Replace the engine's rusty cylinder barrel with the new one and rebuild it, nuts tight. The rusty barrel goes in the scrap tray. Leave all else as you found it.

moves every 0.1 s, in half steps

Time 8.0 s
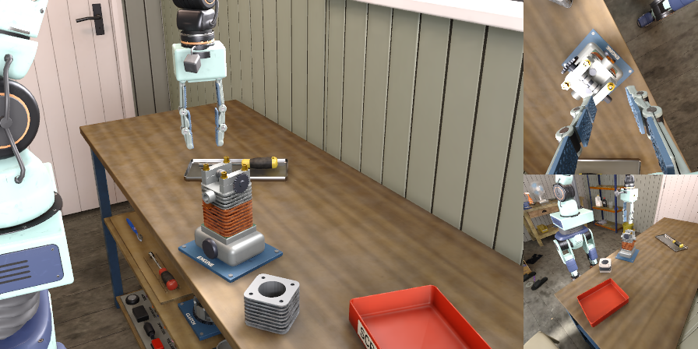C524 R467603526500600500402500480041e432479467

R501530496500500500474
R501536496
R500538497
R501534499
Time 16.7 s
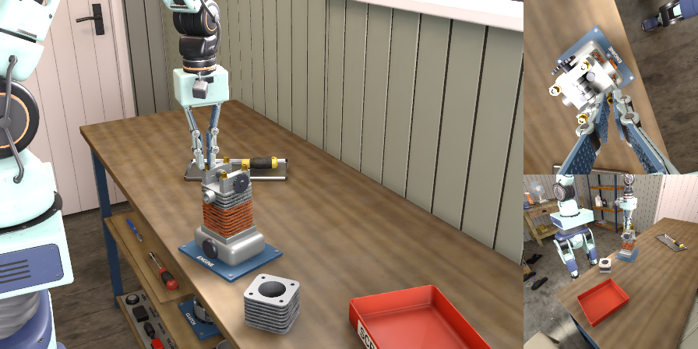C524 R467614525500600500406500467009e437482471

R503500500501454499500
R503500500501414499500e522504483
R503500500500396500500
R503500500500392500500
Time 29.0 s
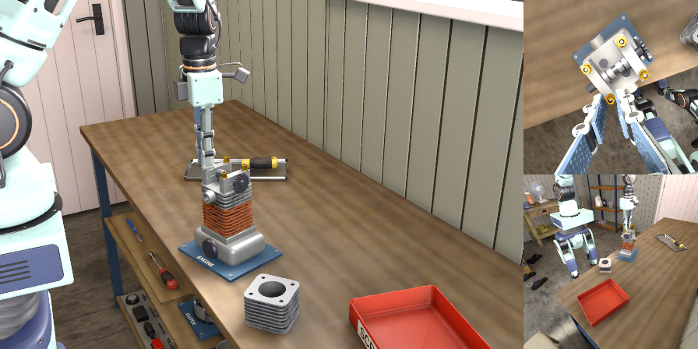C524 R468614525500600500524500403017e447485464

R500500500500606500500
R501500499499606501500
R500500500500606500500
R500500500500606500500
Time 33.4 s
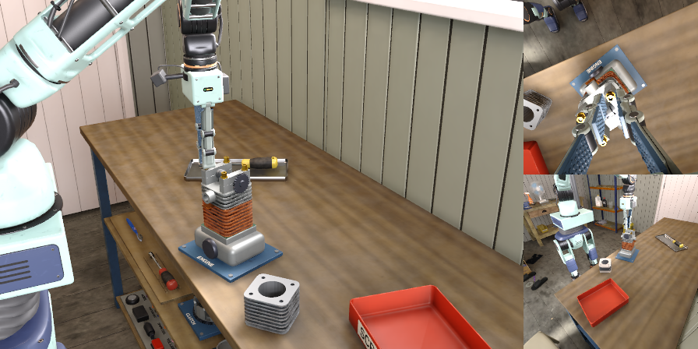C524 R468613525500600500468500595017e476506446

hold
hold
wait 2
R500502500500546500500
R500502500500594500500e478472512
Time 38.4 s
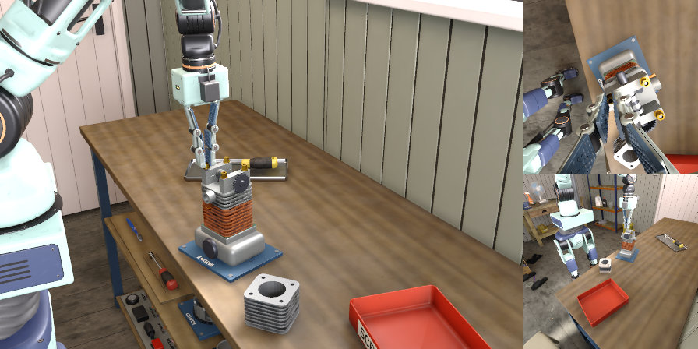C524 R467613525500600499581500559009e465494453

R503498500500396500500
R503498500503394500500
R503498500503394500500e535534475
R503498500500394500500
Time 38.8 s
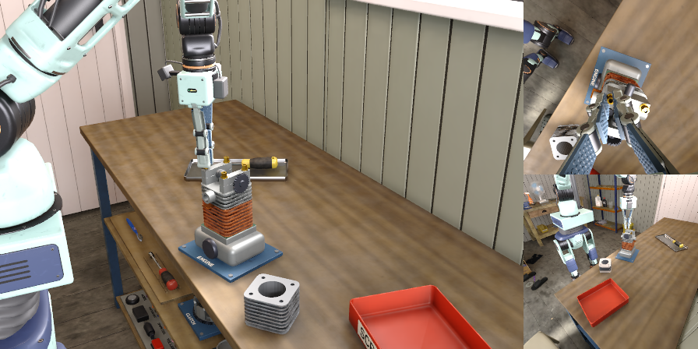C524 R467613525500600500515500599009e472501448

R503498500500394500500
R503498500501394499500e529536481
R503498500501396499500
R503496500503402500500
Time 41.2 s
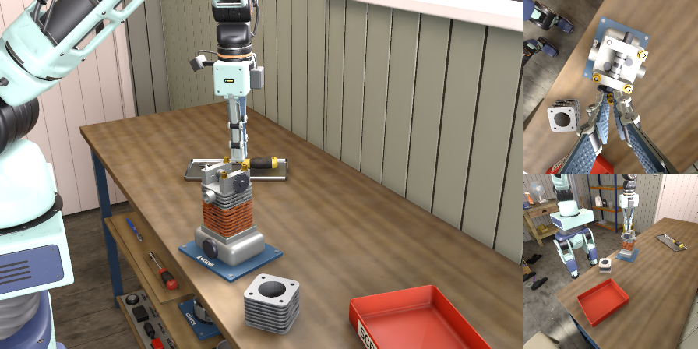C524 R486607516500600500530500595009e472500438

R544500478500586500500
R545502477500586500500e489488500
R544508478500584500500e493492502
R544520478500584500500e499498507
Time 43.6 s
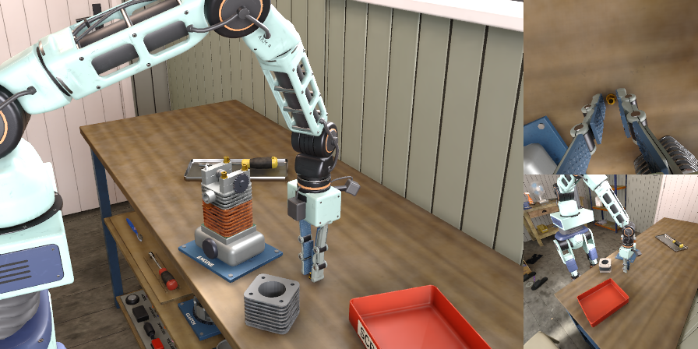C524 R520665498500600500553500415020e486526456

hold
hold
hold
R499488499500502500500
R497474500500504500500e496484490
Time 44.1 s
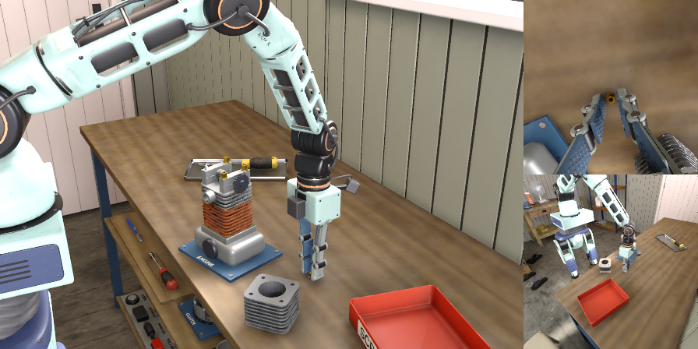C524 R520663498500600500553500415020e485525456

R492454506500514500500
R486436512500526500500
R479418519500538500500
R471408522499550501500
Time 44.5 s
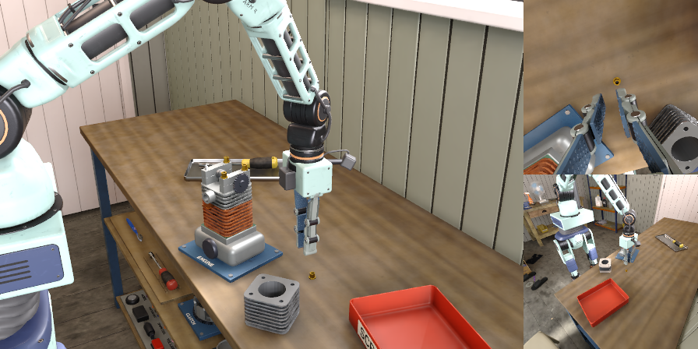C524 R516648501500600500532500405020e480515456

R468402525500558503500
R466402526500560503500
R465404527499562501500e444436507
R465406527499562501500
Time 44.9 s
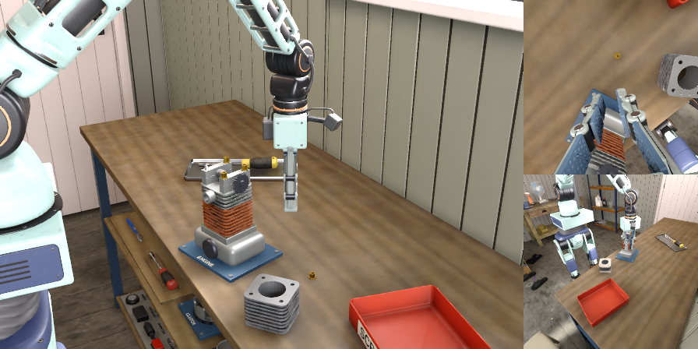C524 R508627507500600500486500401020e468499458

R465408527499562501500
R464414529499564501500
R461434532500568500500
R458452535501574501500
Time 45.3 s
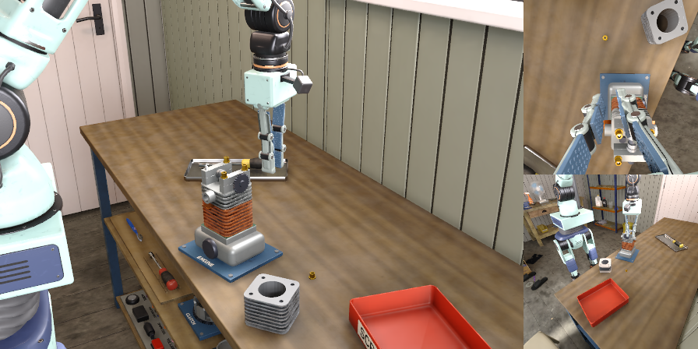C524 R500610513501600500440501420020e454488460

R454474536500578503500
R452490538499580501500
R455500535499572501500
R464502529500562500500
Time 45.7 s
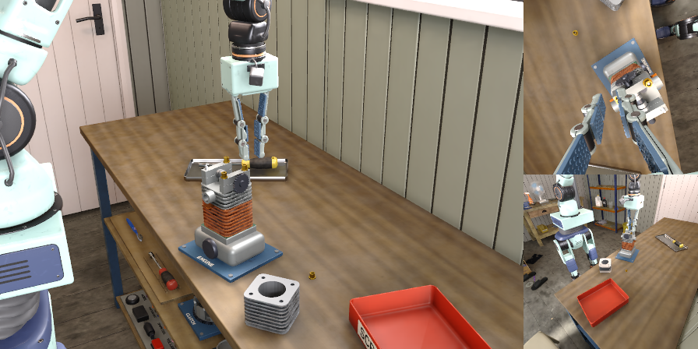C524 R490608521500600500407500464020e446485467

R476504519500542500500
R486504512500524500500
R493502504500510500500
hold
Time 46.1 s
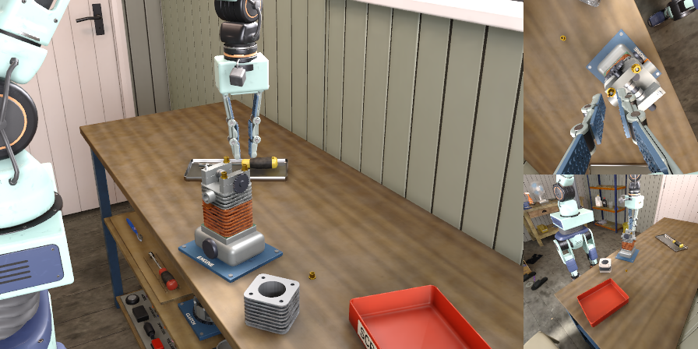C524 R487608523500600500402500480020e443485469

hold
hold
R500508500e510504498
R501516499
R501524499
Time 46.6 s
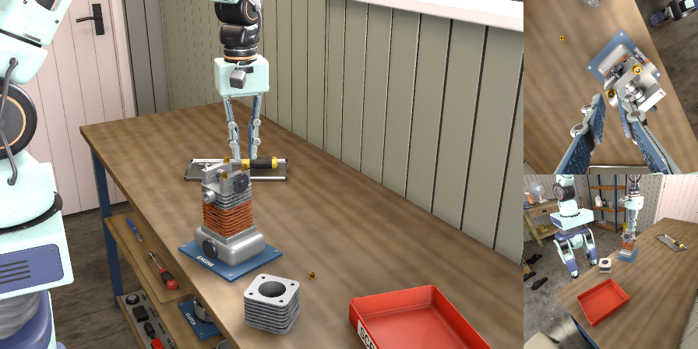C524 R487610523500600500402500480020e444485469

R500526500
R499520501
R500512500
R500506500
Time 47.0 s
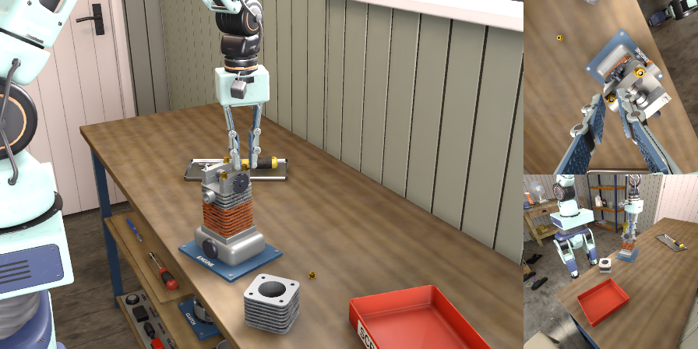C524 R487614523500600500402500480020e446487471

hold
hold
R500498500500500500480
hold
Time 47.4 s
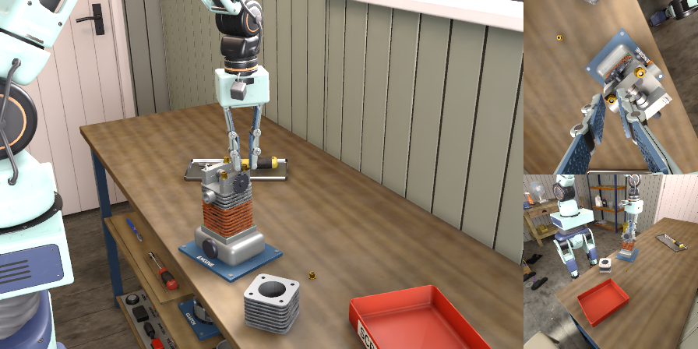C524 R487614523500600500402500480019e446487471

hold
hold
hold
hold
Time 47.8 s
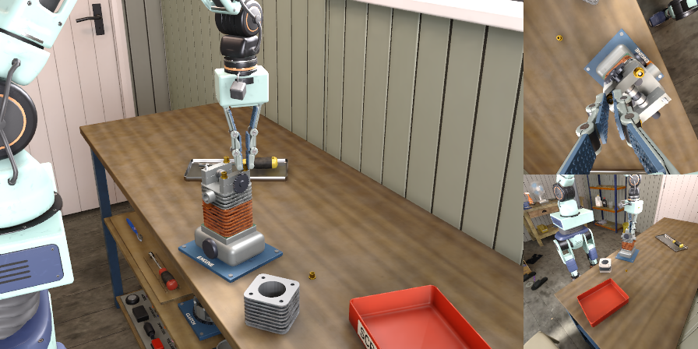C524 R487614523500600500402500479009e446487471

R503500500500494500500
R501500501500456500500
R501500501500414500500
R501500501500396500500
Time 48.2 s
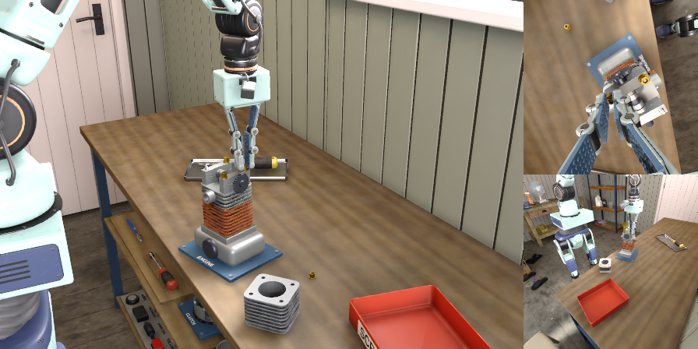C524 R487614523500600500414500450009e448487469

R501500501500394500500
R501500501501392501500e529508473
R501500501501392501500
R500500500501392501500
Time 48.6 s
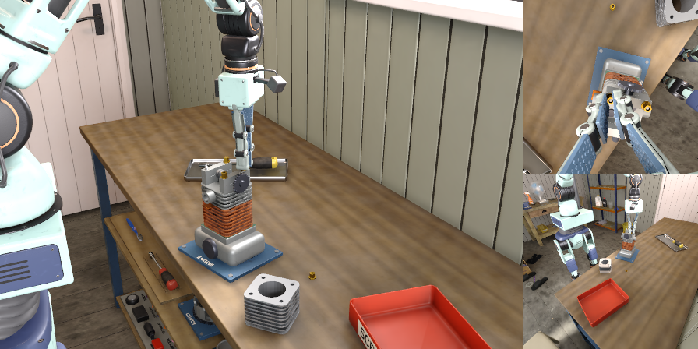C524 R487614523500600499475499403009e453489465

R500500500501392499500
R500498500501394499500
R500498500501394501500e531514471
R501498499501394501500
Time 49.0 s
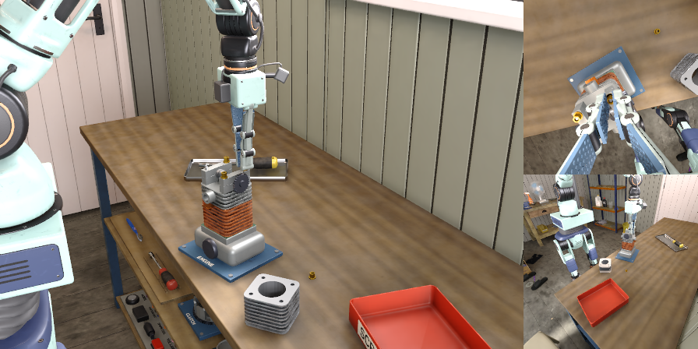C524 R487614523500600500553500415009e459491460

R501498499500394500500
R500498500500394500500
R501498499500394500500e531520474
R501498499500394500500
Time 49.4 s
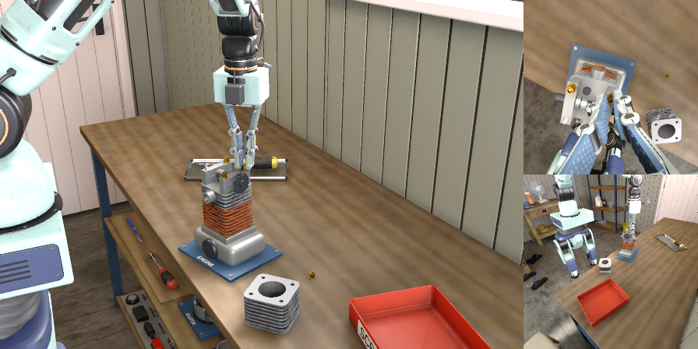C524 R487614523500600499598500479009e465495455

R501498499501394499500
R501498499503394500500
R501498499500394500500e532528473
R503498500500394500500
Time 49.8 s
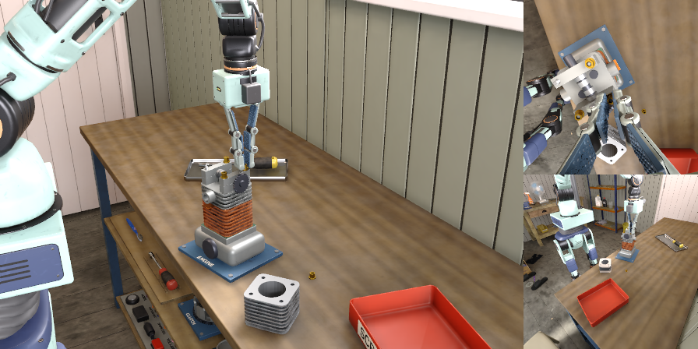C524 R487614523500600500583500556009e471500449

R503498500500394500500
R503498500501394499500
R503498500501394499500
R503498500501394499500e525534477
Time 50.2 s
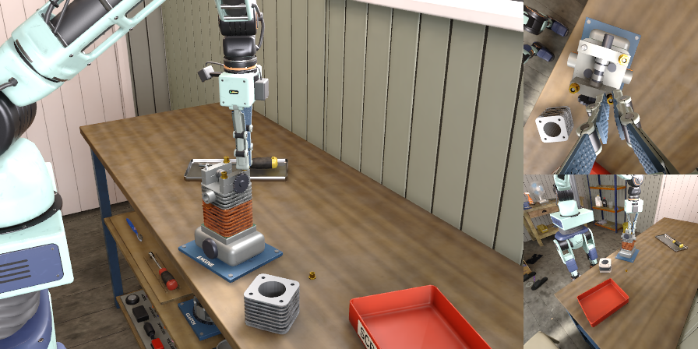C524 R487614523500600500518500598009e476506445

R503498500503394500500
R503498500501394501500
R503498500501402499510
R503498500501440499508
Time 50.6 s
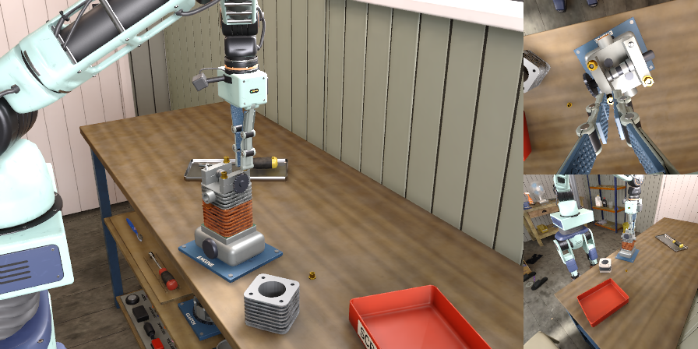C524 R487614523500600500444500583010e481513441

hold
hold
R497500500500500500500
R497500500
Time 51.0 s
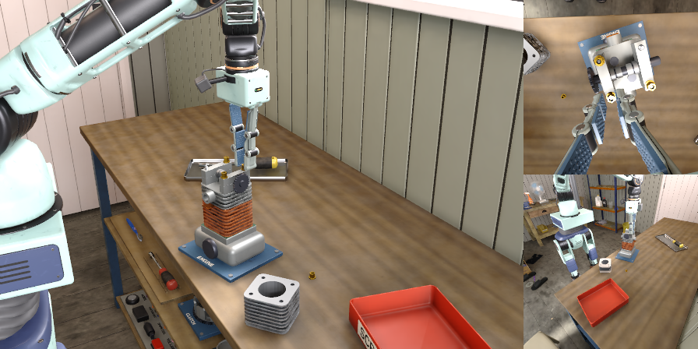C524 R487614523500600500436500577017e482513441

hold
hold
hold
R500500500499544501500e496492504
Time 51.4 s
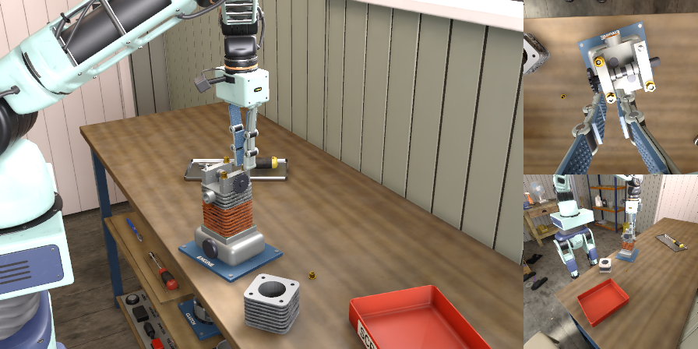C524 R487614523500600500439500579017e482513441

R500500500499590501500
R500500500500606500500
R500500500500608500500e478468514
R500500500500606500500
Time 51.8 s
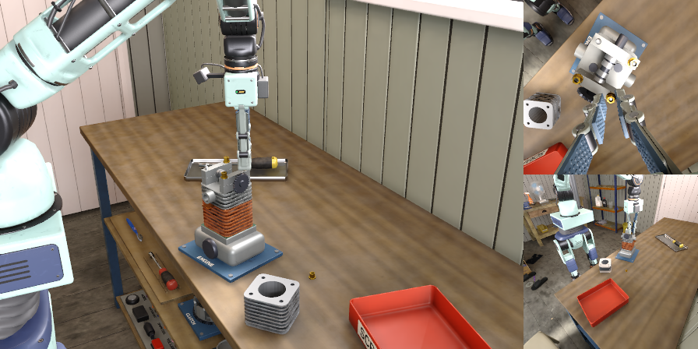C524 R487614523500600500514500599017e478507444

R500500500499608501500
R499500501499606501500e475472520
R500500500500606500500
R500500500500606500500
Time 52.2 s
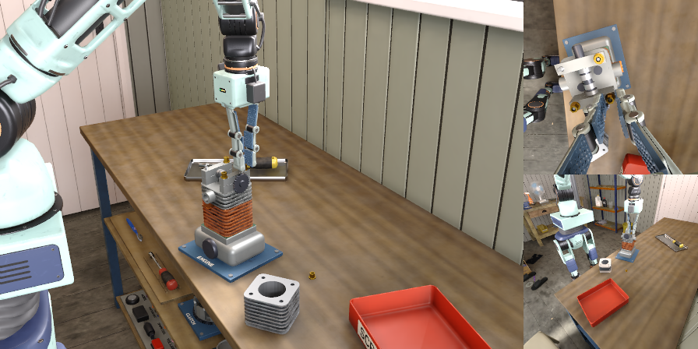C524 R487614523500600500581500559017e472501448

R500498500499608501500e475476523
R500500500499608501500
R500500500500608500500
R500500500500608500500
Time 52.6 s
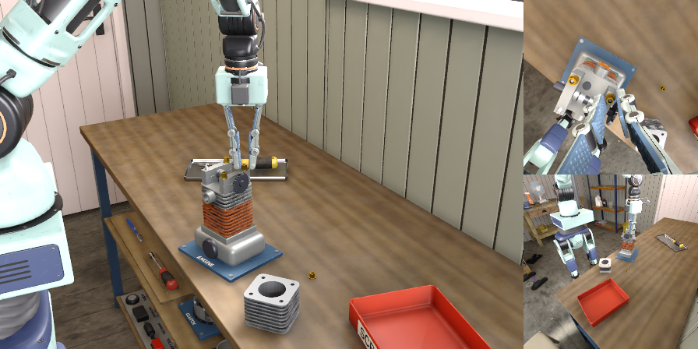C524 R487614523500600500598500482017e466495453

R500500500499606501500e476484522
R500500500499606501500
R501500499499608499500
R500500500499608499500
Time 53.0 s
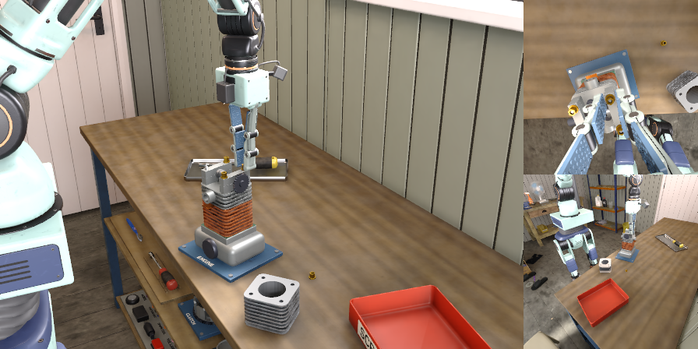C524 R487614523500600500555500416017e459491459

R500500500500606500500e479490519
R500500500500606500500
R500500500499606501500
R499500501500606500500
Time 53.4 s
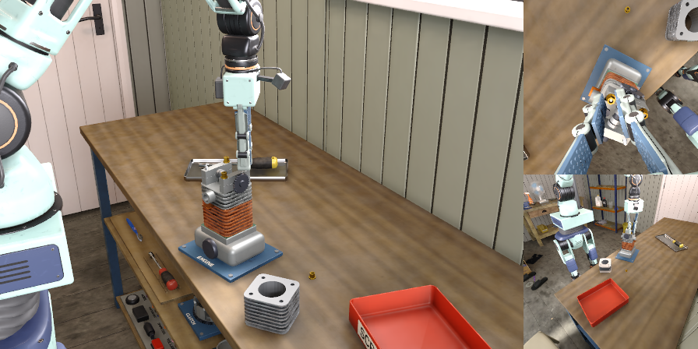C524 R487614523500600500478500402017e454489464

R500500500500606500500
R500500497500606500500
R500500500500606500500e480494517
R500500500500606500500
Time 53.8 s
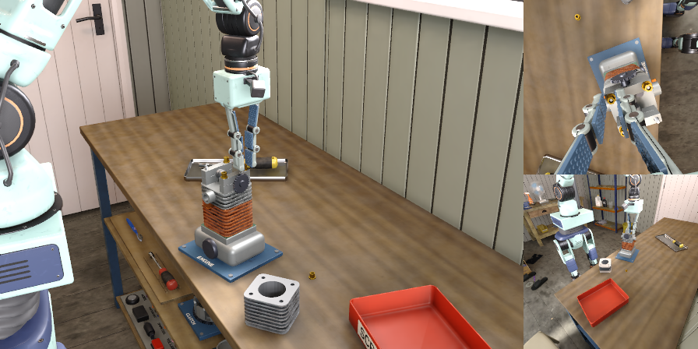C524 R487614523500600500415500448017e449488468

R501500499499598501500
R500500500500562500500
R500500503500522500500
R500500500
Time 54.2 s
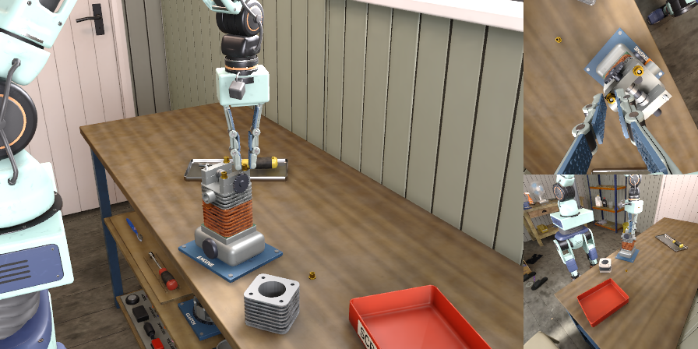C524 R487614523500600500401500484017e446487471

R500500500500500500483
hold
hold
hold
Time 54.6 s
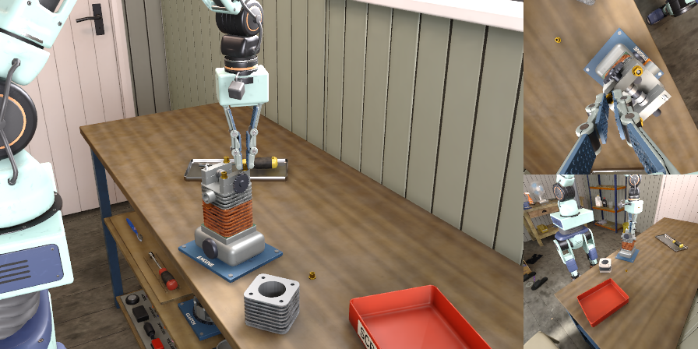C524 R487614523500600500401500484010e446487471

hold
hold
R503500500500492500500
R503500500500454500500
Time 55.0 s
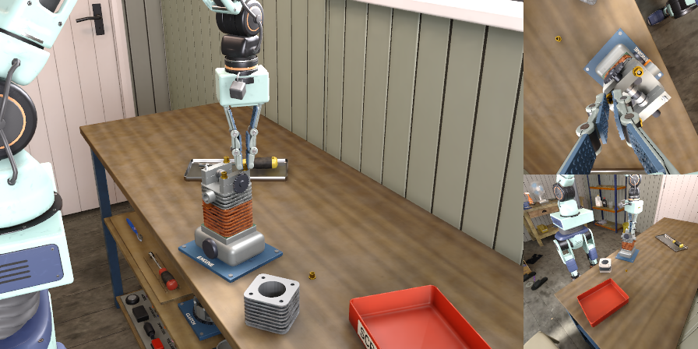C524 R487614523499600500403499477009e446487471

R501500499500414500500
R501500499501396499500
R501500499501392499500e525506474
R503500500501392499500
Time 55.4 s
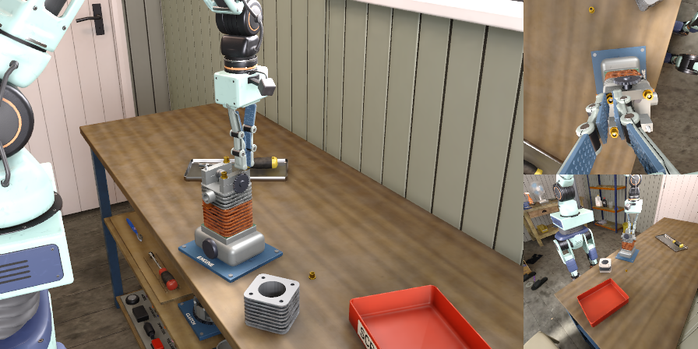C524 R487614523500600500445500416009e450488467

R503500500500392500500
R503498500500392500500
R503498500501392499500
R503498500501392499500e529512473
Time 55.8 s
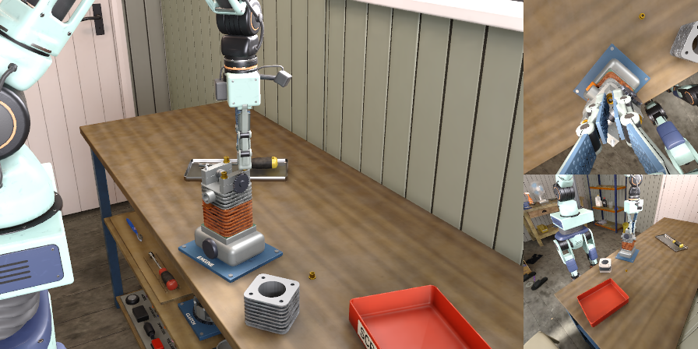C524 R487614523500600500523500403009e455490462

R503498500500392500500
R503498500500392500500
R503498500503394500500
R503498500503392500500
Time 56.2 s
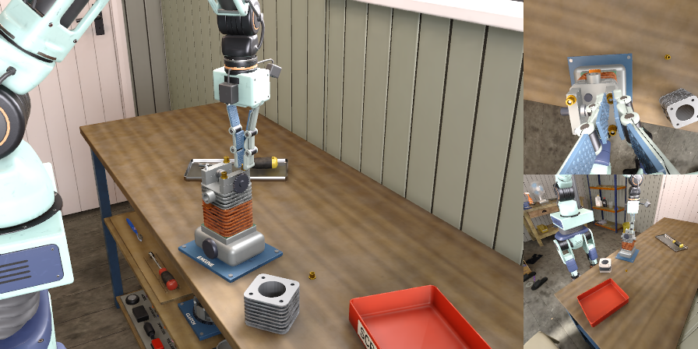C524 R487614523500600500586500449009e462493457

R503498500501394499500
R501498501500394500500e531522474
R501498501501392499500
R501498501501392499500
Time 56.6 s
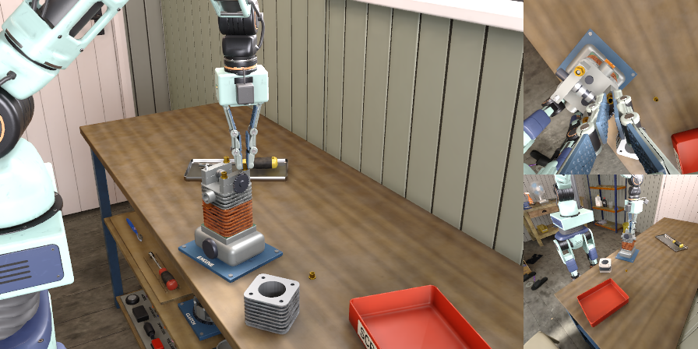C524 R487614523500600500596500527009e468497452

R501498501501392499500
R501498501500392500500e532530473
R501498501500392500500
R501498501503394500500
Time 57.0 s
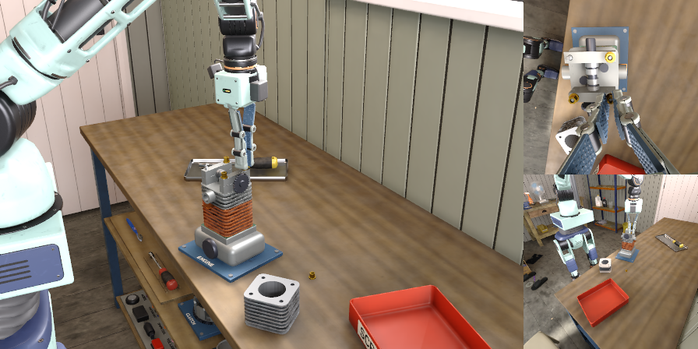C524 R487614523500600499547500588009e474503447

R501498501503394500500
R501498501500394500500e527534478
R501498501500394500500
R500498500503392500500
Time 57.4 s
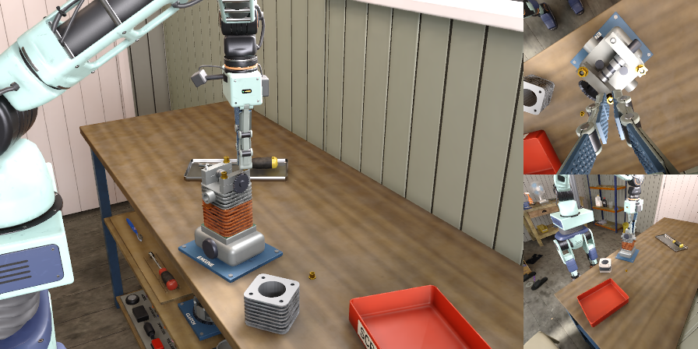C524 R487614523500600500470500595009e479510443

R501498499503400500510
R501498499500438500508
R500498500500478500500
hold
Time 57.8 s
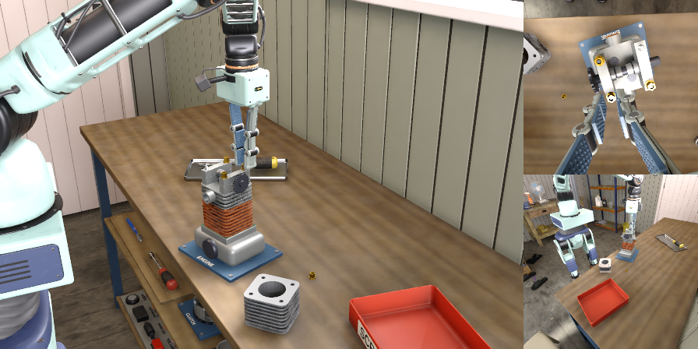C524 R487614523500600500436500577017e482514441

hold
hold
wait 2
R500500500500544500500e494492503
R500500500500590500500
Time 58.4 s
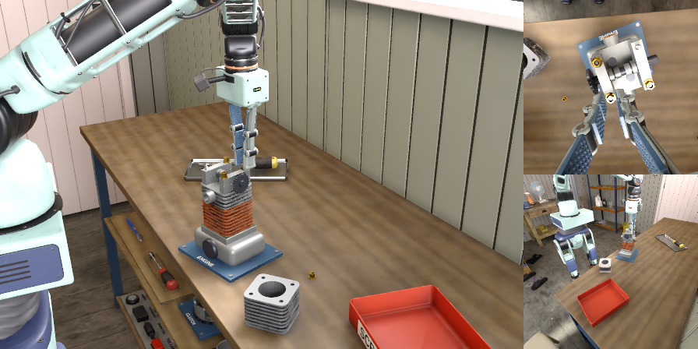C524 R487614523500600500447500585017e481513441

R500500500499606501500
R500500500499606501500e479470516
R500500500500606500500
R500500500500606500500
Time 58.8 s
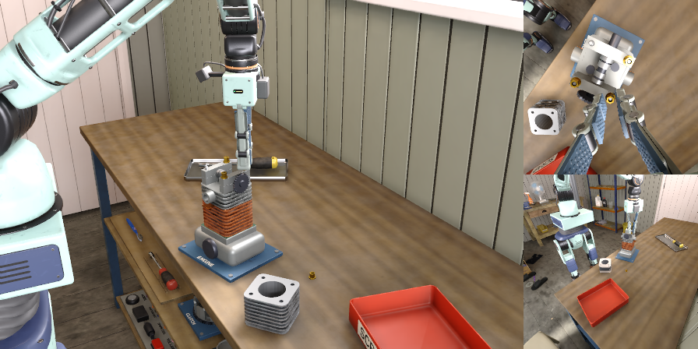C524 R487614523500600500524500597017e476506445

R500498500500606500500e475470520
R500500500499608501500
R500500500499608501500
R500500500500606500500
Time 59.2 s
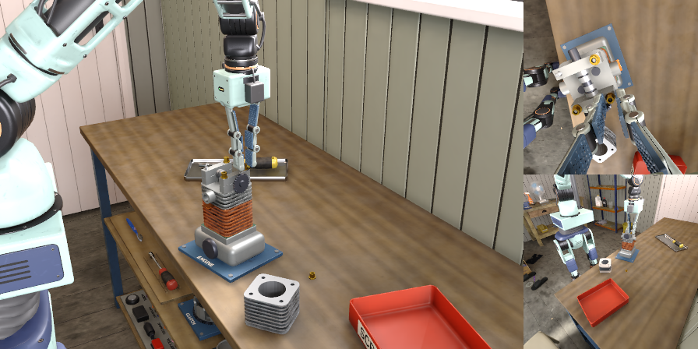C524 R487614523500600500587500550017e470499450

R500500500500606500500e475478520
R500500500499606501500
R501500501499606501500
R499500501500608500500
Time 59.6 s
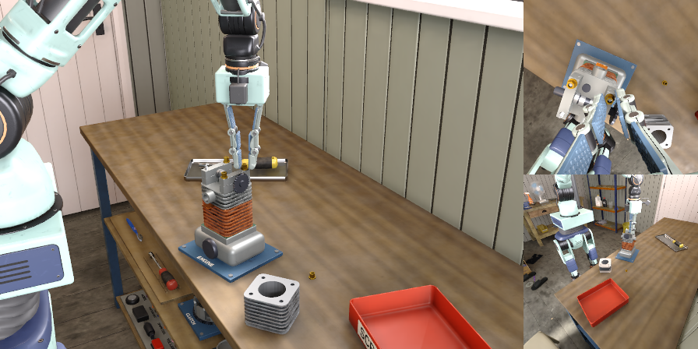C524 R487614523500600500596500472017e464495455

R499498499500606500500e473482522
R500500497499606501500
R500500500499606501500
R500500503499608499500
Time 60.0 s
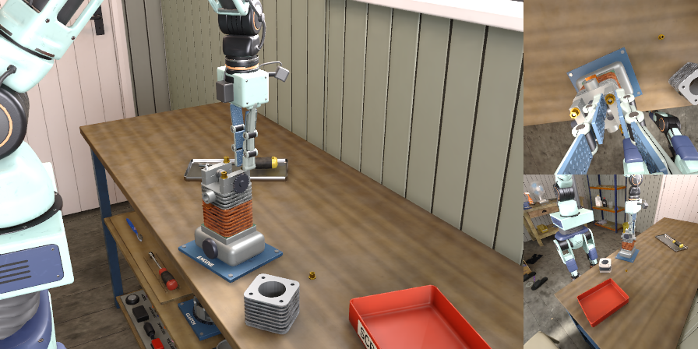C524 R487614523499600500546500411017e458491460

R500500500499606499500e476490522
R500500500500606500500
R501500499500608500500
R500500500500608500500
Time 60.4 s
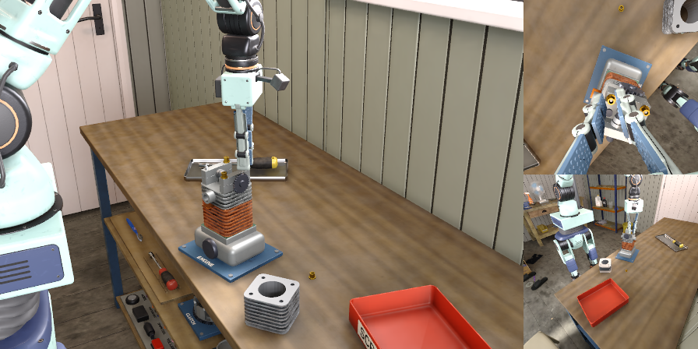C524 R487614523500600500468500405017e453489465

R500500500500606500500
R499500499499606501500
R500500500499606501500e482496519
R500500500500600500500
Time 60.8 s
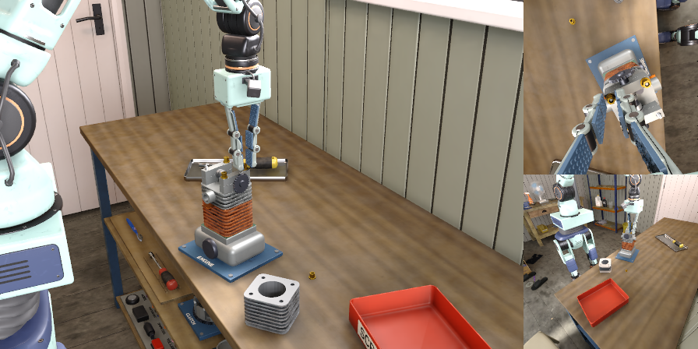C524 R487614523499600500410499457017e448487469

R500500500500562500500
R500500500500522500500
hold
R500500500499498499483
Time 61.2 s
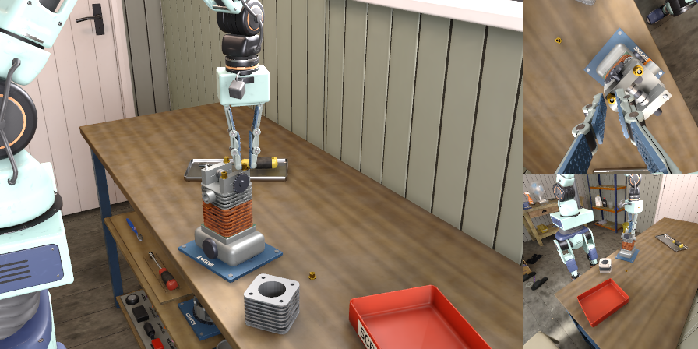C524 R487614523499600500401500484017e446487471

hold
hold
hold
hold
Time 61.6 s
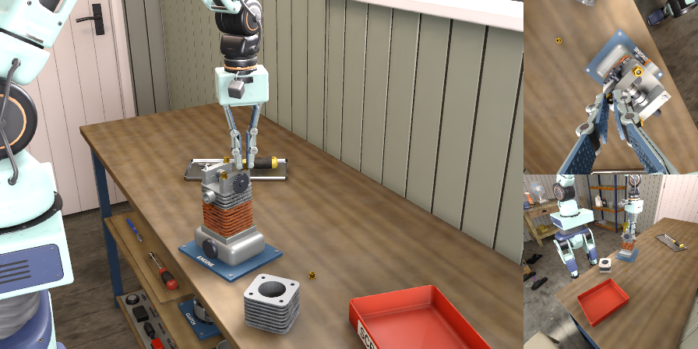C524 R487614523500600500401500483009e446487471

hold
R503500500500494500500
R503500500500456500500
R503500500500414500500
